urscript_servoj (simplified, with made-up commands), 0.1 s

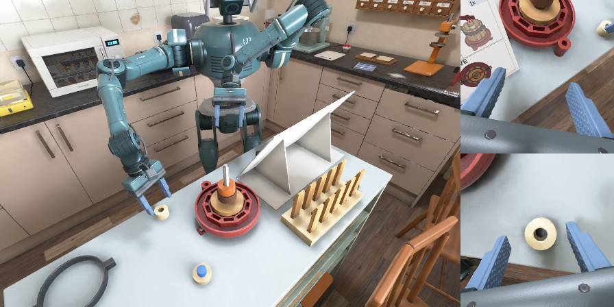R joints 94 44 -115 63 -65 58 -39, 608 -317 59, 19 24 -95, 77 -64 -1, 65. L joints 126 1 -116 120 -115 63 114, 411 -65 187, 66 -17 -73, -26 -97 0, 71. Torso joints 457. Base. Camera 1104 -172 617, -77 12 -63, 17 99 -2
right: servoj([1.6493, 0.7611, -2.0007, 1.0952, -1.1314, 1.0188, -0.6745])
right: rq_move(103)
left: servoj([2.1940, 0.0240, -2.0173, 2.0865, -2.0114, 1.1000, 1.9920])
left: rq_move(90)
set_torso([0.457])
set_base([0.000, 0.000, 0.0000])

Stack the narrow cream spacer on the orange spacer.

right: servoj([1.6070, 0.7457, -2.0083, 1.0701, -1.1227, 0.9777, -0.6942])
right: rq_move(131)
left: servoj([2.1930, 0.0238, -2.0181, 2.0873, -2.0134, 1.1002, 1.9938])
set_base([0.000, 0.000, -0.0001])
